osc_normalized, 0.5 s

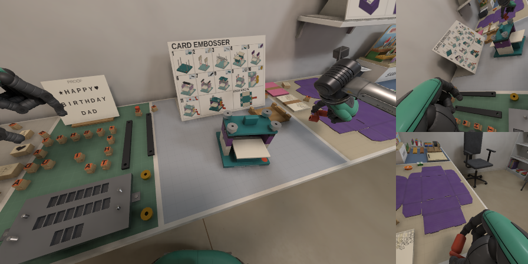R 585 -460 86, 51 -14 -85, -35 -94 -5, 24, tips 16 21 125, 15 74 125, 6 45 63, -10 43 56, -22 42 51. L 381 298 221, 10 -12 -99, -80 59 -15, 38, tips 15 -11 124, 15 -85 125, 7 -44 74, -10 -40 66, -21 -39 60. Base. Head 0 32. Camera 198 0 387, 69 0 -72, 0 -100 0

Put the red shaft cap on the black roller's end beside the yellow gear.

[-0.121, 0.172, 0.170, -0.136, 0.103, 0.549, 0.81, 0.000, 0.000, 0.000, 0.000, 0.000, 0.000, 0.000, 0.000, 0.000, 0.000, 0.000, 0.000, 0.000, 0.000, 0.000, 0.306, -0.020, -0.132, -0.033, 0.030, 0.467, 0.56, -0.002, -0.009, 0.000, 0.000, 0.041, -0.001, 0.003, 0.003, -0.002, 0.000, -0.002, 0.004, 0.005, 0.000, -0.001, 0.000, 0.000, 0.000, 0.000, 0.000]
